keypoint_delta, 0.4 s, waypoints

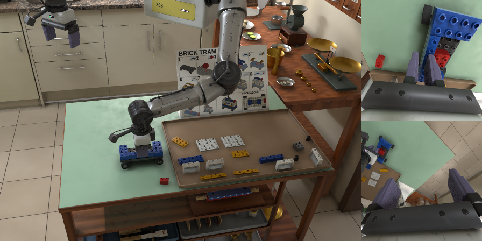R -375 521 1100, 0 100 0, -88 0 47, 94. L -110 888 961, 0 100 0, -21 0 98, 15. Base. Camera 958, 2 61 79, 100 -4 0

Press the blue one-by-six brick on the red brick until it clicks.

R500500500 L504511504499500499499500499 B500500500
